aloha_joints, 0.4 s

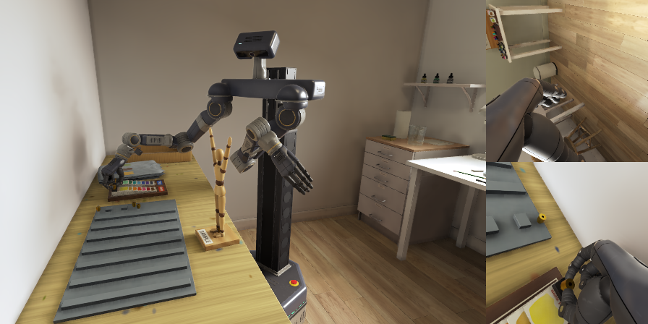R joints 67 51 -68 78 50 -62 -6, 560 -394 50, 0 0 -100, 100 8 0, 2, tips 14 35 106, 19 60 108, 7 45 63, -10 43 56, -22 41 51. L joints -69 45 81 135 -95 -94 -35, 199 342 186, -70 29 -65, -58 -76 29, 96, tips 15 12 123, 21 -106 124, 4 -106 125, -13 -107 122, -28 -104 102. Torso joints 515. Base. Camera 1057 882 533, -70 -66 -27, -69 72 1
[-1.202, 0.793, 1.409, 2.357, -1.665, -1.632, -0.615, 1.00, 0.015, 0.012, 0.123, 0.021, -0.106, 0.124, 0.004, -0.106, 0.125, -0.013, -0.107, 0.122, -0.028, -0.104, 0.102, 1.172, 0.883, -1.180, 1.355, 0.877, -1.078, -0.109, 0.02, 0.014, 0.035, 0.106, 0.019, 0.060, 0.108, 0.007, 0.045, 0.063, -0.010, 0.043, 0.056, -0.022, 0.041, 0.051, 0.515, 0.000, 0.000, 0.000]

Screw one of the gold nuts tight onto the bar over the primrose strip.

[-1.202, 0.794, 1.408, 2.356, -1.666, -1.632, -0.615, 1.00, 0.015, 0.012, 0.123, 0.021, -0.106, 0.124, 0.004, -0.106, 0.125, -0.013, -0.107, 0.122, -0.028, -0.104, 0.102, 1.169, 0.859, -1.184, 1.394, 0.756, -1.092, 0.050, 0.00, 0.022, 0.057, 0.091, 0.023, 0.038, 0.092, 0.007, 0.045, 0.063, -0.010, 0.043, 0.056, -0.022, 0.042, 0.051, 0.515, 0.000, 0.000, 0.000]
